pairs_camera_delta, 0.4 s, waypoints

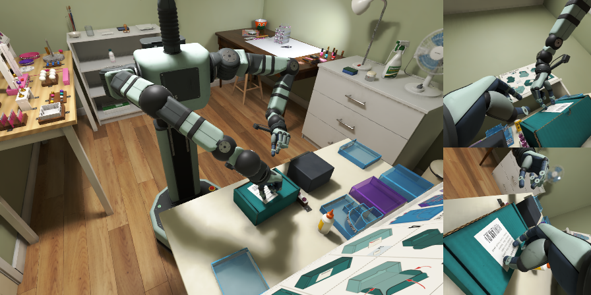R 151 148 754, 8 84 53, 80 -37 47, 14, tips 12 20 105, 13 58 105, 5 36 62, -8 34 56. L 194 17 840, -28 89 -37, -23 31 92, 9, tips 13 -24 105, 13 -55 105, 6 -36 63, -8 -34 55. Base. Camera 670, 0 -77 -63

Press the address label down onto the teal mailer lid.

R: position x=-2 y=-2 z=+1 rotation rx=+0.5 ry=-0.2 rz=+0.2 grip=-1 thumb thumb_x=+0 thumb_y=+0 thumb_z=+0 index index_x=+0 index_y=-1 index_z=+0 middle middle_x=+0 middle_y=+0 middle_z=+0 ring ring_x=+0 ring_y=+0 ring_z=-1 | L: position x=+1 y=+1 z=+0 rotation rx=+0.0 ry=+0.0 rz=-0.1 grip=+1 thumb thumb_x=+0 thumb_y=+1 thumb_z=+0 index index_x=+0 index_y=+0 index_z=+0 middle middle_x=+0 middle_y=+0 middle_z=+0 ring ring_x=+0 ring_y=+0 ring_z=-1 | base forward=+0 left=+0 turn_left=+0.0
